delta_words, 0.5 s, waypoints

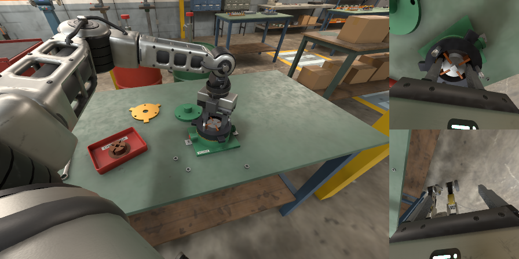R 347 205 46, 0 100 0, 83 0 -56, 110. L 67 352 405, 0 100 0, 87 0 -49, 53. Base. Head 34 43. Camera 1272, 0 68 73, 100 0 0

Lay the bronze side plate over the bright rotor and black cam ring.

R right 0 L left 8 up 57 away 6 ccw 3 B500500500
